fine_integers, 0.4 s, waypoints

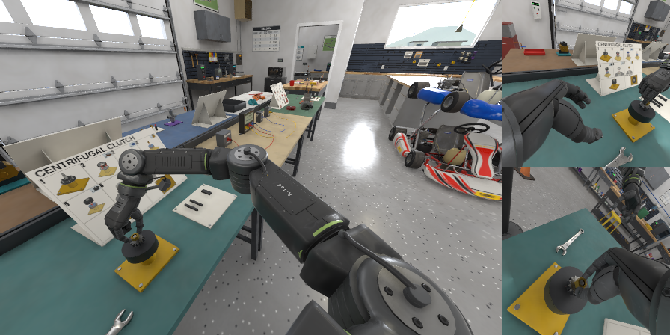R 549 -4 131, 0 0 -100, -42 91 0, 7, tips 12 25 104, 13 54 106, 5 36 62, -9 34 55, -18 33 50. L 432 232 202, 19 -72 -67, -97 -26 0, 46, tips 13 -10 105, 20 -68 105, 5 -69 106, -8 -33 55, -18 -33 50. Base. Camera 120 -57 539, 63 -56 -54, -66 -75 0
54876,-448,13073,-6788,30632,0,732,1223,2545,10414,1251,5436,10572,544,3637,6189,-867,3425,5509,-1843,3319,4986,43231,23161,20200,19768,-15143,8795,4588,1284,-1008,10472,2000,-6845,10547,489,-6867,10584,-787,-3340,5536,-1759,-3285,5007,0,0,0

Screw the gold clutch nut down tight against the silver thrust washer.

54934,-523,13001,1965,31340,-84,0,1390,3962,9926,1551,3748,9967,546,3643,5803,-867,3425,5309,-1703,3321,4735,43222,23133,20212,19774,-15151,8792,4582,1247,-987,10472,1999,-6862,10548,487,-6876,10582,-791,-3344,5468,-1731,-3248,4966,0,4,-3
